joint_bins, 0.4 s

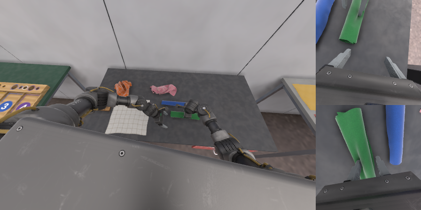R joints 23 8 -33 70 -37 -69 -29, 534 -128 828, 24 2 -97, 96 11 24, 42. L joints 48 22 -98 83 -28 -14 49, 431 17 844, 8 -56 -82, -99 -15 0, 100. Torso joints 944. Base. Head 12 60. Camera 115 14 1623, 49 10 -87, 21 -98 0

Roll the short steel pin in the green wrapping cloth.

124 151 81 152 185 151 127 91 128 128 128 128 128 128 128 231 128 128 128 128 128 128
